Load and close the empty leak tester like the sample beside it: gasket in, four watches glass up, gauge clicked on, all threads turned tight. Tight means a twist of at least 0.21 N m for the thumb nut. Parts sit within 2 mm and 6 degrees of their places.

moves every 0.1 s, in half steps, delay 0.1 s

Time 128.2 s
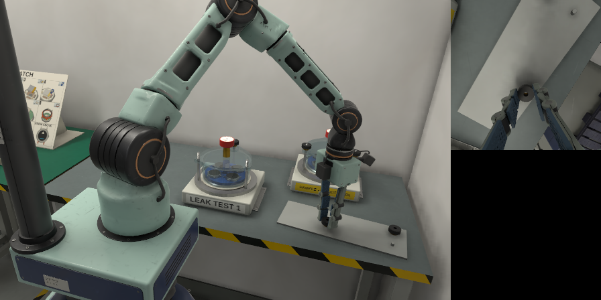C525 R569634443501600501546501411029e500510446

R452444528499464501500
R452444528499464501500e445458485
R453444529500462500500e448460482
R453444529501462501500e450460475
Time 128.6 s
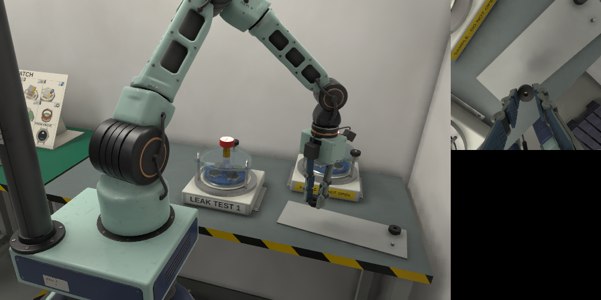C525 R559622449501600501568500427029e488501442

R452442528500462503500
R452442528499462501500
R453442529500462500500
R449446530499462501500
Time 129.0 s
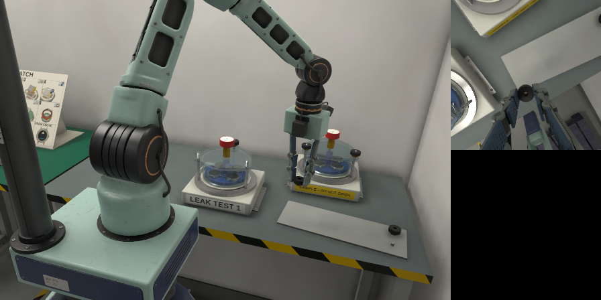C525 R549610455501600502586500449029e477492435

R448452532499464501500
R448458532500464503500
R443466533501462501500
R440476536500462500500
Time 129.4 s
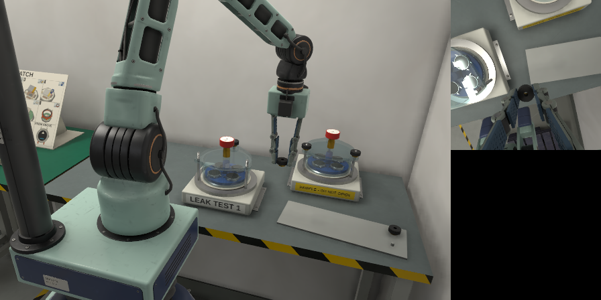C525 R537600462501600502597500475029e470487426

R435488538500462500500
R433496540500464500500
R435500538501464501500
R442504534500466503500
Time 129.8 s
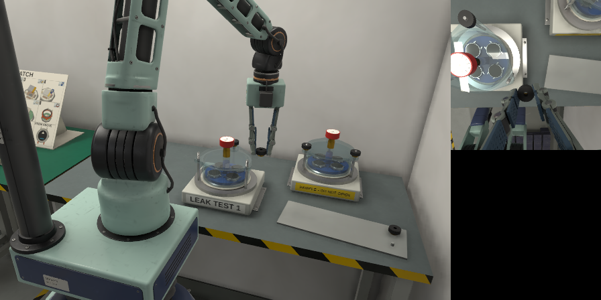C525 R523599470501600502600499503029e465484421

R464512522500474503500
R483518511500478500500
R496514504500460500500
R499506501500436500500
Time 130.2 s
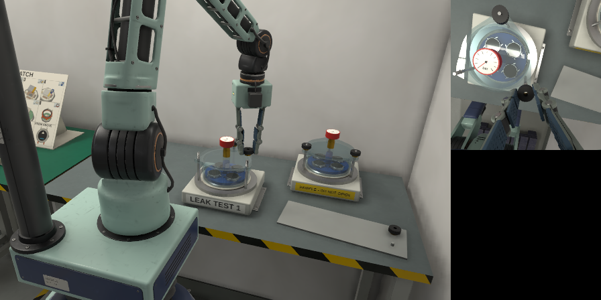C525 R518602474500600501596499527029e465485422

R500500500500422500500
R501498499500416500500
R501500499500414500500
R500500500500412500500e501500499
